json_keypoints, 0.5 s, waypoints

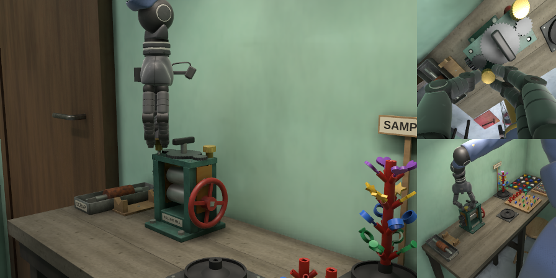R 664 54 1023, -2 -3 -100, -52 -85 4, 15, tips 0 -20 176, 15 19 178, -15 17 178. Camera 226 -844 1172, 53 83 -15, 84 -54 -1
{"arm": {"points": [666.8, 57.6, 1142.7, 673.4, 68.5, 1022.1, 655.1, 38.7, 1023.5], "thumb": [0.0, -19.5, 176.1], "index": [15.2, 18.6, 177.7], "middle": [-15.2, 17.4, 178.0]}}

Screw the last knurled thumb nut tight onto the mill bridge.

{"arm": {"points": [667.0, 59.0, 1139.3, 669.7, 63.5, 1019.0, 659.2, 46.4, 1019.8], "thumb": [0.0, -6.7, 171.1], "index": [15.2, 8.9, 174.5], "middle": [-15.2, 6.7, 174.2]}}
